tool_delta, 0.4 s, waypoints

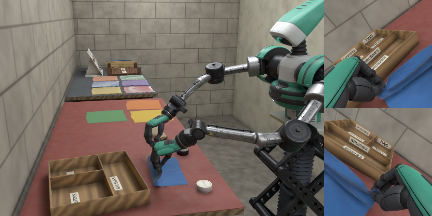R -39 552 1338, -12 96 -24, -90 -21 -37, 0, tips 17 45 123, 23 57 126, 4 53 125, -12 49 121, -28 51 109. L -9 554 1128, -20 96 18, 98 22 -5, 0, tips 12 -44 124, 21 -48 125, 3 -50 126, -13 -47 122, -27 -49 109. Base. Camera 641, 0 28 96, 100 0 0

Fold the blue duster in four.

R502477511507498500500t501519491i498484494m500495497r500500500l500500500 L502522512493498500500t505475488i498515493m501509495r500499499l500500500 B500500500
